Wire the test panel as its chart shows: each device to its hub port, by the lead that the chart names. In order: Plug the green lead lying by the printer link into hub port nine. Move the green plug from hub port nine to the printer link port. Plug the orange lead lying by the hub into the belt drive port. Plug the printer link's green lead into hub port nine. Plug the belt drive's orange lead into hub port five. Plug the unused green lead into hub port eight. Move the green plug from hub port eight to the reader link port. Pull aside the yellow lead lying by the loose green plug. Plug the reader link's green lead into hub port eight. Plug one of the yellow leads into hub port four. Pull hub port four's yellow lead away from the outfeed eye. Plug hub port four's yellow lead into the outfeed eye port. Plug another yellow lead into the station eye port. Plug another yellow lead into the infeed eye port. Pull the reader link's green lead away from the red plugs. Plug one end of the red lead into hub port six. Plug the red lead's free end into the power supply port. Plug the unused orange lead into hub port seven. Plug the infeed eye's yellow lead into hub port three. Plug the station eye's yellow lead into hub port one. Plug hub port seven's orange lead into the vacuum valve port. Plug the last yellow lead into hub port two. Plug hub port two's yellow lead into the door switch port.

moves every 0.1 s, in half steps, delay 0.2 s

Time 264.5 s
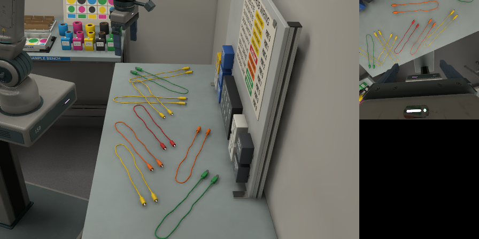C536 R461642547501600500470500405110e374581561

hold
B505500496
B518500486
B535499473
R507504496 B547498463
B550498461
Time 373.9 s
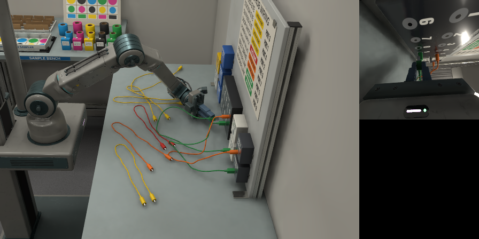C536 R541723565561507421500400491013e460656570

R517498511490500499500
R514498502
R511500503
R508500500
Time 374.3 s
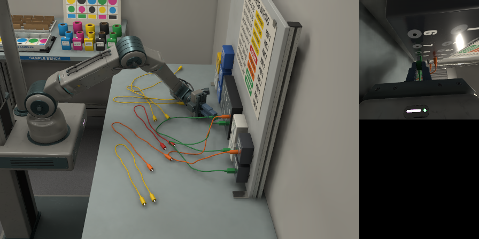C536 R544723567561501421500400499013e462660573

R510500501
R511500500
R511500500e506510494
R508502500
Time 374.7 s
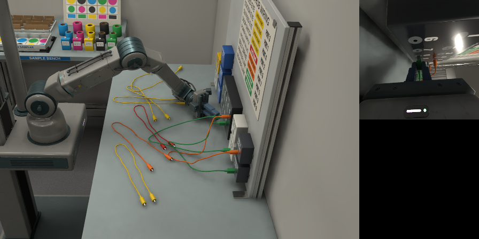C536 R546723568561501421500400499013e462661573

hold
hold
R513500498
R523500497
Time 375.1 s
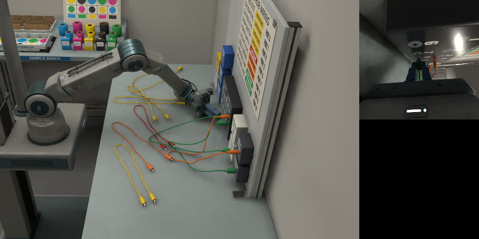C536 R547722568561500421499400499013e463663573

R523502497
R520502497
hold
hold
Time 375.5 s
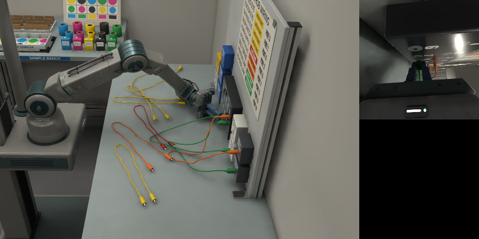C536 R549722568561500420500400499013e464664573

R501502499
R492500500
hold
R492500500
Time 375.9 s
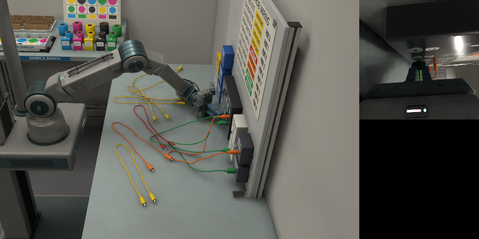C536 R550722568561500421500400499013e464664573

hold
R493500502
R493500502499502501512
hold
hold
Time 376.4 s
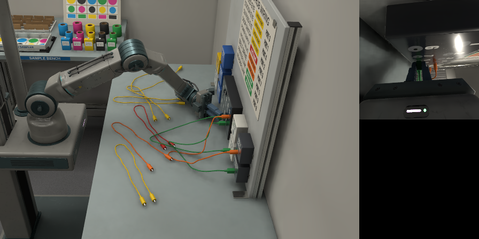C536 R549722568562500421500400499013e463663573

hold
R499500501
R494500503
R490498510
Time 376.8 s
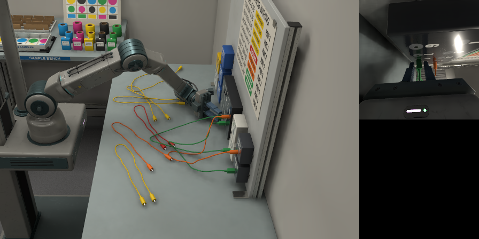C536 R548722568561500421500400500025e463663573

R482496522
R473490535504500498500
R460472536518500501500
R451450531534502502500
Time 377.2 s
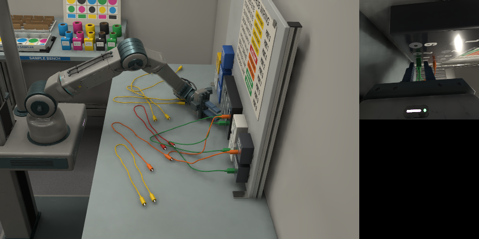C536 R546722570561500421500400500025e463662574

R444434527551502502500e442406456
R444434527561502503500e434404445
R446446534567502503500e432414446
R450466544569504503503e438432455
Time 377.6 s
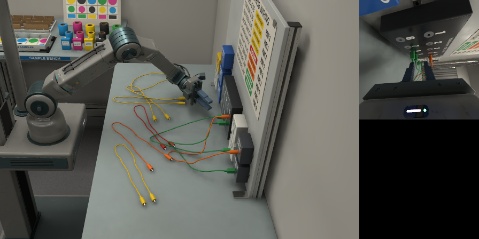C536 R537714577561517423501402479025e455649571

R453488558569504503500e450452460
R456504563568504501500
R456516569568506501500
R459526572568506501500
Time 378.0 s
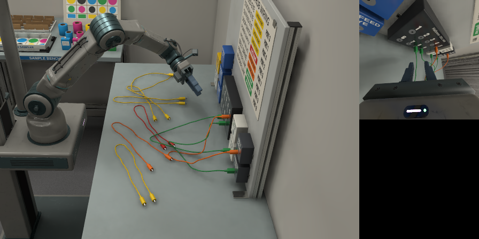C536 R526706586559552438502423437028e443635562

R462536574569504500500e479486464
R462544572568504498503e486492462
R468556563561504500500
R473564552552504500500
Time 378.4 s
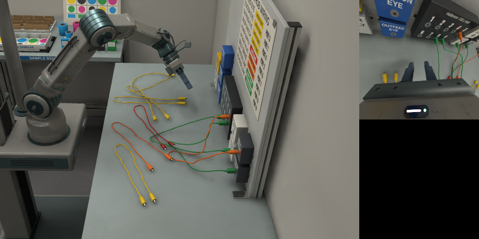C536 R518711601558575467499460408028e437630556

R484564532537502499500
R492554514523502499500
R497538506510500501500
R499524501504500501500
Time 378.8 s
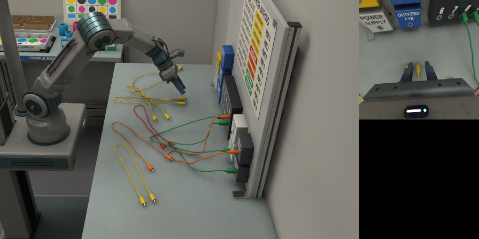C536 R512722611558582494496495400031e437630551

R499510499
hold
hold
hold
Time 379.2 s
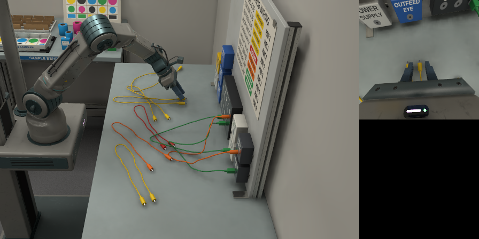C536 R511728611557582498496500400031e439632550

R500500500
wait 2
R499512499501498499497
R499526499500498497495e513512495
R499534499
R499534499
R499528499
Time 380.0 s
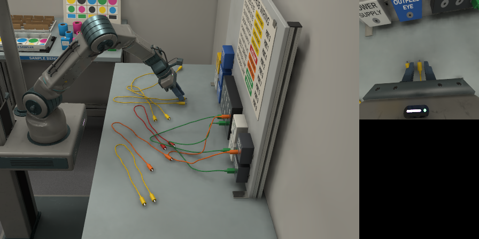C536 R511730611558581498497500400026e440633550

R499522499501500499500
R500512500
R500506500500500500474
hold
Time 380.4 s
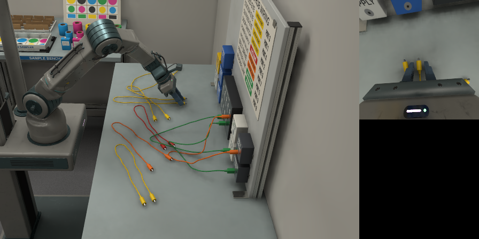C536 R511736611558581498497500400026e443636551

hold
hold
R500498500
R500490500
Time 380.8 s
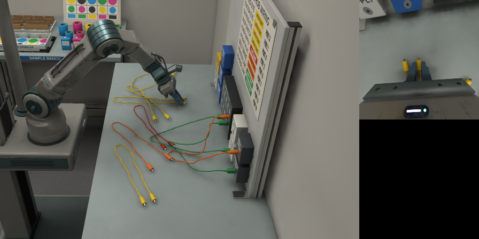C536 R511737611558581498497500400012e443636551

R501478499
R500458497
R501440496500498500500
R504418484e451464479
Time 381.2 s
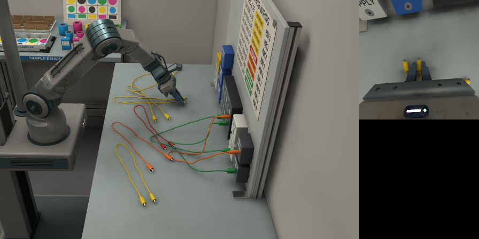C536 R511735611558581498497500400012e442635551

R509406464e443462467
R517410436501498501500e438466455
R525426413501496501500e444474446
R531450392500496500500e453488436
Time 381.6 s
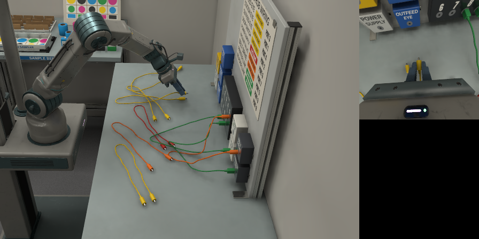C536 R512720608558581499498500400012e433628547

R535468379500496500500
R538480376500496500500
R541482379500496500500e483518428
R545486389499496501500e498530426
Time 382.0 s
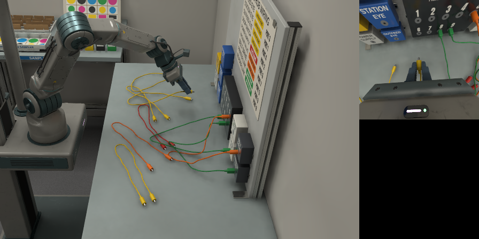C536 R518708588558581501501500400012e423625535

R554492400499496501500
R563502425
R565510449500498500500
R559514473
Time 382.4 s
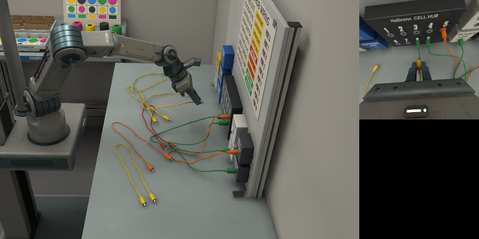C536 R528705565557582502504500400012e422631520

R548514488
R531508499
R518506501
hold
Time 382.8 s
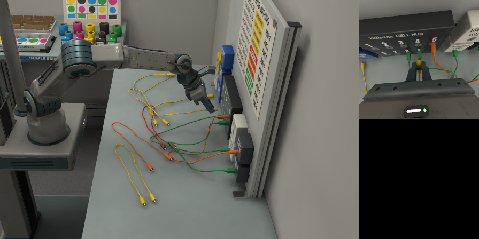C536 R540708558557582503505500400012e430638517

R503500500
Re503506494
hold
hold
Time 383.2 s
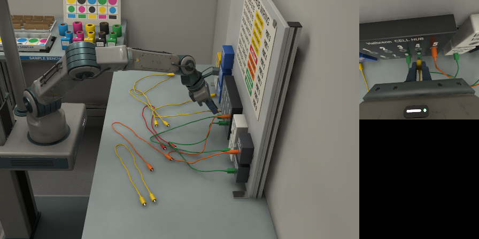C536 R542708558557582503505500400012e432640517

hold
hold
hold
R506496500
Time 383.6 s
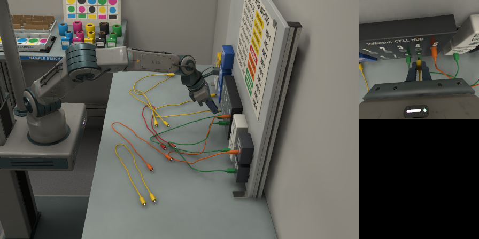C536 R542708558557582503505500400012e432640516

R514492500501498499500
R518492498
R517494500
R514496500500500497500
R510498501
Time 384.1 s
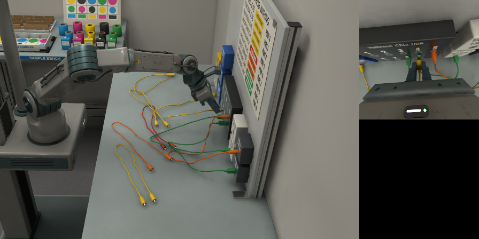C536 R544707557558582504506501400012e434641516

R508500500
R510500501
R513500501
R513500501
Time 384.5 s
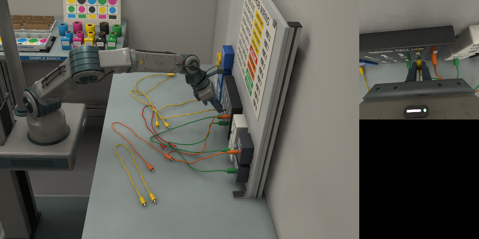C536 R547707558559581504506501400012e435642517

hold
R508500500500500500500
hold
R507500501
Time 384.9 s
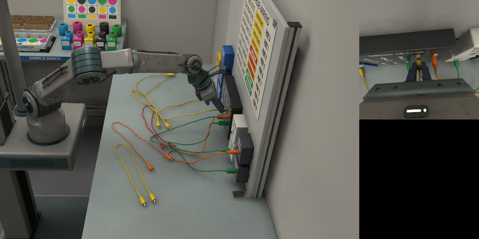C536 R548707558558581504506501400012e437643517

hold
hold
R513502501
R520504502
R523504502
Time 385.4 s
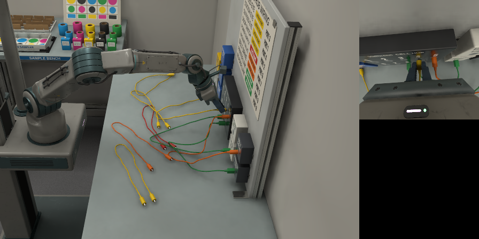C536 R548707558558582504505501400012e437644517

R520506502
R516504501
R514504502
R504502501
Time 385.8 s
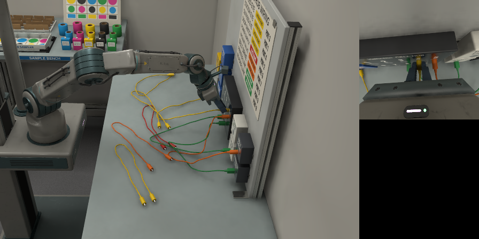C536 R550707558558582503505500400012e438645518

R496500502
R494500500
hold
hold
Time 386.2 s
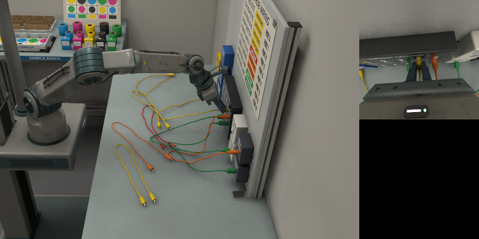C536 R550707558559581504505501400012e438644518

R496500502500500500513
hold
hold
R499500499
R496496499
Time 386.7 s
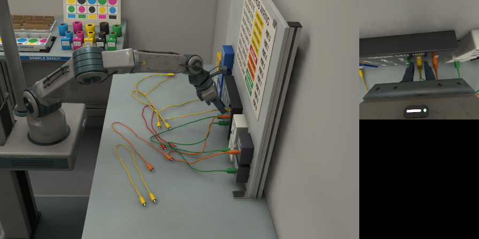C536 R549707558559581504506500400025e437643518

R490488499
R476474499e480488492
R460460501
R450456521500496506500
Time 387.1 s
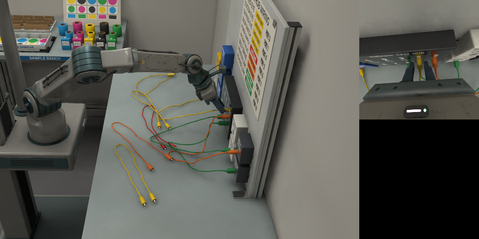C536 R548706558559581504506501400025e436642518

R446462556499490513500
R454486592498484520500
R470512618496482524500e546512541
R483530631496480527500e572530552
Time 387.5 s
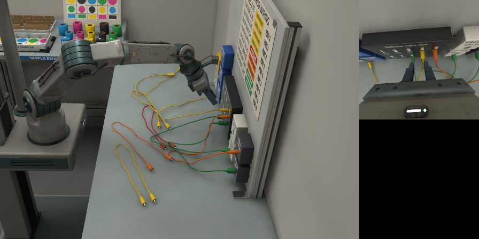C536 R539698562556583505508501400025e430637518

R489540633495480526500e581538563
R488538632495478526500e578540575
R486536630493480524500e574544585
R490542623492480526500e571550590
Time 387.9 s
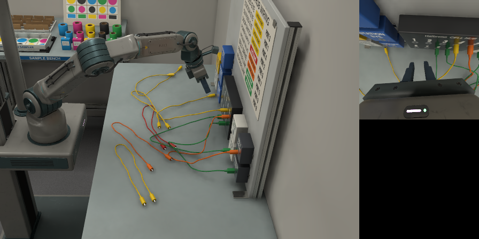C536 R534702587540591509522500402025e442642528

R490554615492482523500e564554592
R491566594493484519500e554554579
R492574570495488514500e541552558
R495570540496490510500e531544537
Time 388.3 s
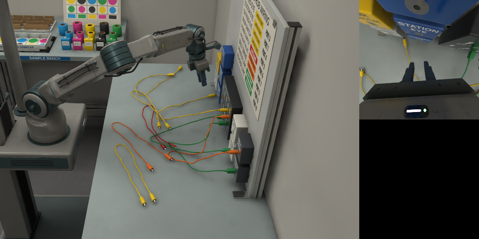C536 R532711613522597508535500406025e456651546

R499562518497494506500e522534518
R500546506
R499528501
R500516500500500500500
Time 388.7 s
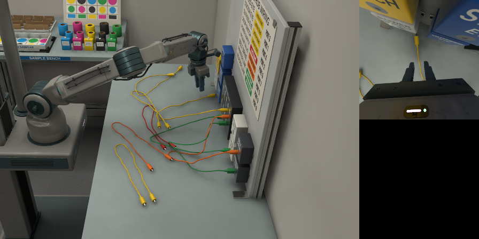C536 R530725623513599506542500409025e463661555

hold
hold
hold
hold
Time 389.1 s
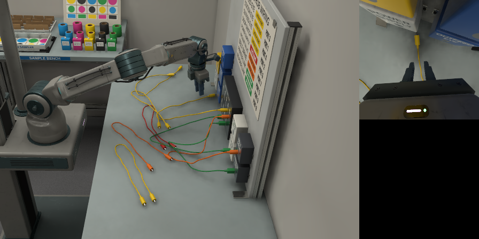C536 R531730623513599506542500409025e464662555

hold
R500506500500500500496
R497514500500500500491
R499524501
R500528500
R500528500
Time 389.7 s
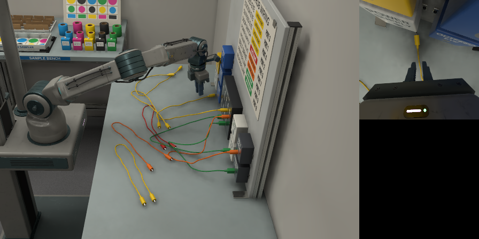C536 R530731623513599506542500409016e464663555

R500522500
R500514500
R500508500
R499504499
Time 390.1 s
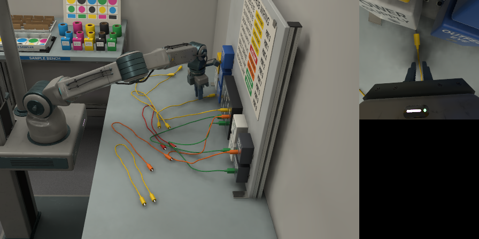C536 R530736623513599506542500409016e465664555

hold
R500500500
hold
hold
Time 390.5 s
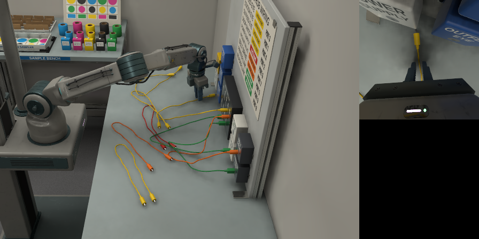C536 R530737623513599506542500409016e465665555

hold
R500500500499500501484
hold
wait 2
R500496500
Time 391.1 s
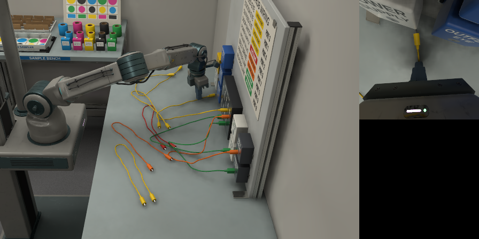C536 R530737623512599505542500409000e465665555

R500492500
R500490500
hold
hold
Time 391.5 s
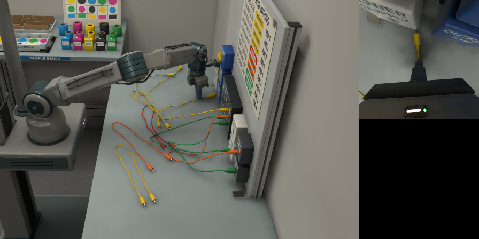C536 R530736623512599505542500409000e465665555

hold
R500478500500500500524
R500460500e494490497
R500462500
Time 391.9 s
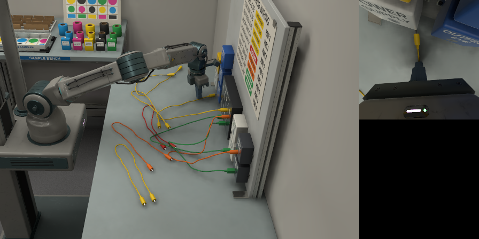C536 R530736623512599505542500409000e465664555

R500484497
hold
hold
hold
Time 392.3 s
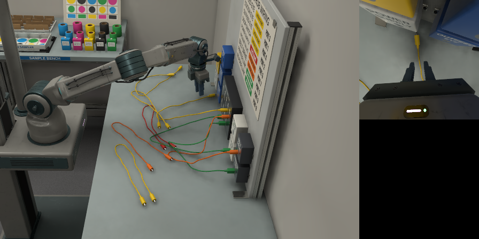C536 R530730623512599505542500409024e464663555

R500506500500500500497
R500514500
R501528501501500499495
R501534501
R500532500
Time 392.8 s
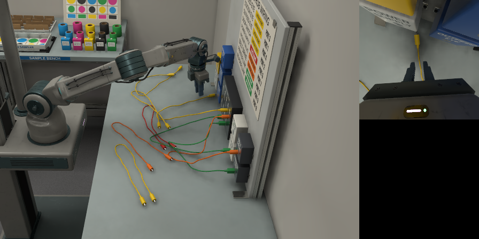C536 R530731623512599505542500409021e464663555

R500524500
R500516500
R500510500
hold
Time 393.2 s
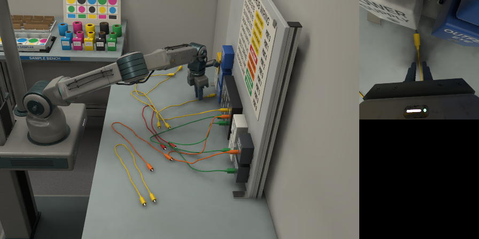C536 R531737623513599506542500409016e465665555

hold
R500502500
R500500500500500500484
hold
hold
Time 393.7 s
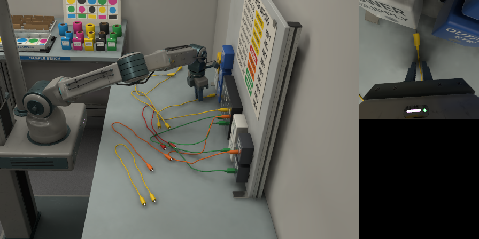C536 R531738623513599506542500409016e465665555

hold
hold
R500494500
R500490500
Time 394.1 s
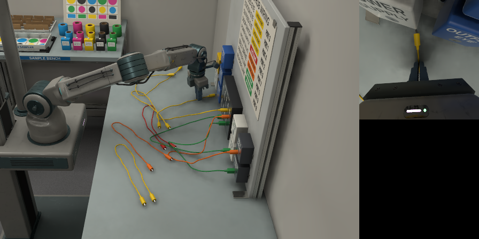C536 R531738623513599506542500409003e465665555

R500490500
hold
hold
hold
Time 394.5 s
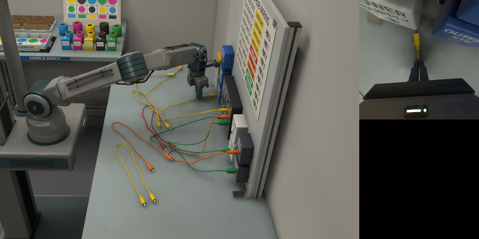C536 R531737623513599506542500409003e465665555

R499494499
R493490499
R473488499
R450492500e484474476
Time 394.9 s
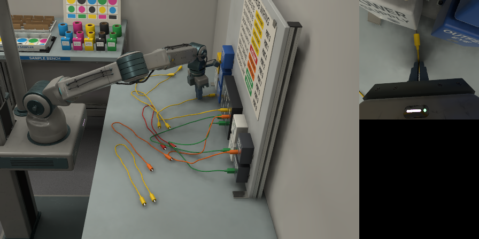C536 R530736623513599506542500409003e465664555

R435494499e479468469
R429498499e477466472
R426498499e475464477
R428500500
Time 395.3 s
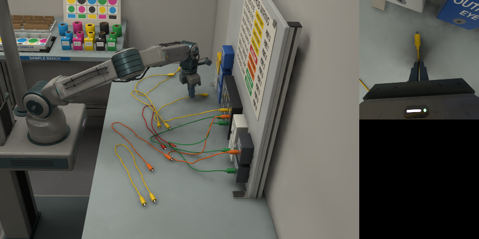C536 R520735623514599506542500409003e462660551

R432502499
R441506499
R462510499
R484512499500500503521
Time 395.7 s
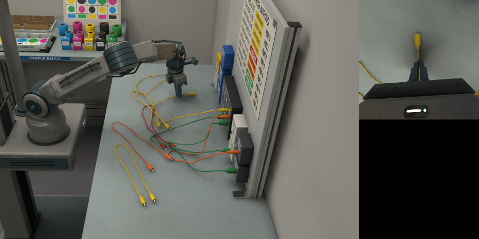C536 R506735623513599506542500409003e457652547

hold
R500502500500500500500
hold
R500498500
